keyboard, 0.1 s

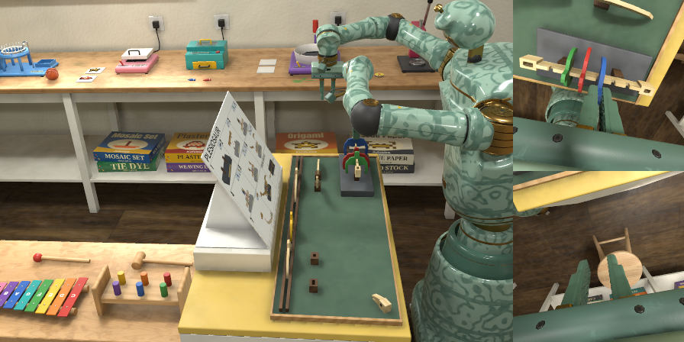R 213 747 1839, 0 100 0, -99 0 11, 24. L 273 770 1568, 1 100 -1, 10 1 100, 5. Base. Camera 927, -3 49 87, 100 5 0

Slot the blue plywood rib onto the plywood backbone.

L> f2 x5
